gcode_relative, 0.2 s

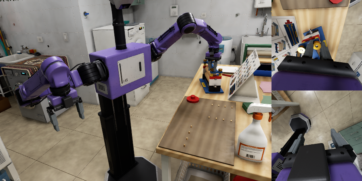R 258 -459 270, 0 0 -100, 0 -100 0, 94. L 320 590 190, 0 1 -100, -99 -13 0, 26. Base. Camera 908 -674 661, -68 60 -42, 69 72 -9

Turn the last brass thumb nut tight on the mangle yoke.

T2 G91 G1 X0.3 Y0.2 Z-0.1 A0.0 B-0.2 C-24.3 S16.3
